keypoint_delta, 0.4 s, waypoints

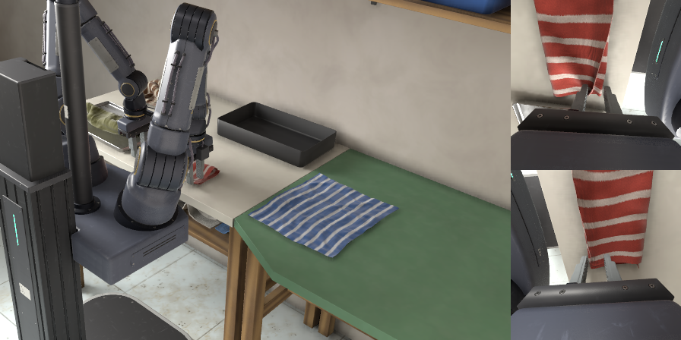R -117 899 1555, 4 100 5, 63 -7 77, 30. L -300 899 1698, 5 100 5, -63 7 -77, 30. Base. Camera 919, 3 49 87, 100 -7 0

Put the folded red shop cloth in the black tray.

R500502499 L499502500 B500500500
